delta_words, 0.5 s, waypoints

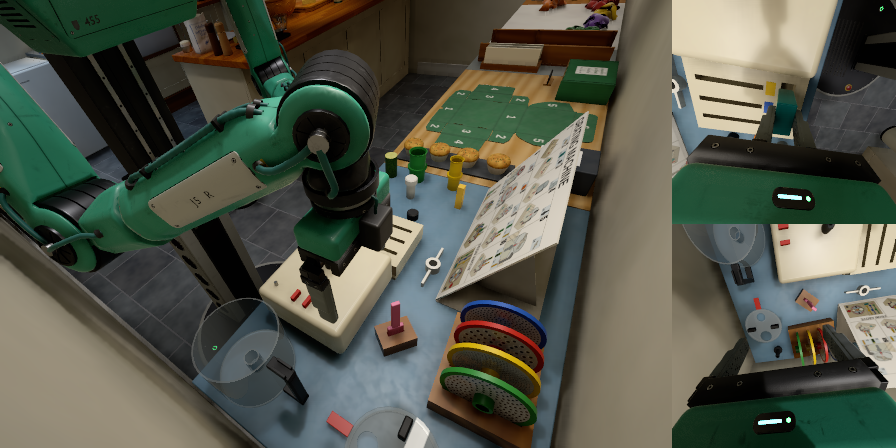R -18 315 237, 0 100 0, 53 0 85, 110. L -59 505 582, 0 100 0, -82 0 57, 25. Base. Camera 628, -9 69 72, 99 13 0

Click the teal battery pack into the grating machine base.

R right 1 tipaway 0 L left 7 down 6 ccw 1 tipleft 1 close 25
